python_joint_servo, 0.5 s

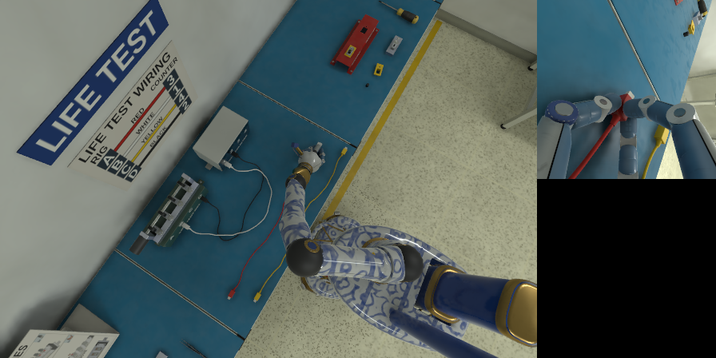R joints -29 63 -51 116 137 -21 12, 440 -301 25, -4 -85 -53, -87 -23 43, 7, tips 0 -15 146, 4 3 141, -12 9 145. Torso joints 535. Base. Camera 439 149 1139, 11 -21 -97, -89 -46 0
arm.servo_j([-0.509, 1.093, -0.897, 2.031, 2.386, -0.359, 0.214])
arm.gripper.move(0.007)
arm.move_thumb(0.000, -0.015, 0.146)
arm.move_index(0.004, 0.003, 0.141)
arm.move_middle(-0.012, 0.009, 0.145)
torso.move(0.535)
base.move(0.000, 0.000, 0.000)

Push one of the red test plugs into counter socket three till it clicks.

arm.servo_j([-0.789, 1.263, -1.198, 2.178, 2.225, 0.098, 0.297])
arm.gripper.move(0.000)
arm.move_thumb(0.000, -0.003, 0.140)
arm.move_index(0.001, 0.001, 0.139)
arm.move_middle(-0.002, -0.006, 0.137)
